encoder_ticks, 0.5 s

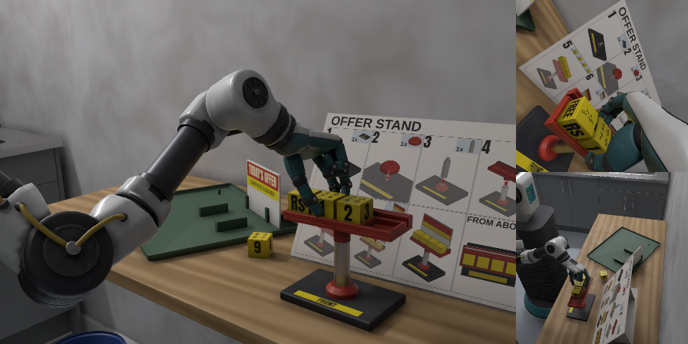R joints 22 36 102 16 -77 -5, 537 -481 169, 13 -41 -91, 99 4 13, 53, tips 15 13 124, 24 80 125, 6 80 125, -10 41 62, -22 40 55. Torso joints 389. Base. Camera -141 -928 424, 73 64 -25, 65 -76 -4
2302,2461,3207,2225,1175,1993,53,15,13,124,24,80,125,6,80,125,-10,41,62,-22,40,55,389,0,0,2048

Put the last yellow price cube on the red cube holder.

2323,2466,3216,2234,1146,1989,55,15,12,124,24,82,125,6,82,125,-10,40,65,-21,39,59,389,0,0,2048
